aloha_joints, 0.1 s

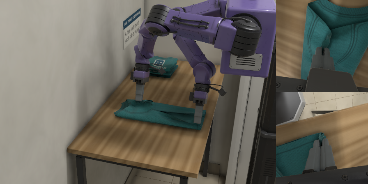R joints 74 11 54 123 -132 -58 155, 196 77 39, 3 43 -90, 7 90 43, 5. L joints 98 -10 45 75 -50 -80 94, 463 5 74, 2 33 -94, -7 -94 -33, 4. Torso joints 845. Base. Camera 144 1451 842, 20 -87 -45, -97 -22 1
[1.716, -0.171, 0.788, 1.310, -0.873, -1.388, 1.648, 0.04, 1.289, 0.193, 0.943, 2.148, -2.298, -1.019, 2.701, 0.05, 0.845, 0.000, 0.000, 0.000]

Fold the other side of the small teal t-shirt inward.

[1.639, -0.271, 0.773, 1.173, -0.846, -1.453, 1.666, 0.00, 1.217, 0.285, 0.943, 2.163, -2.441, -0.973, 2.676, 0.06, 0.845, 0.000, 0.000, 0.000]
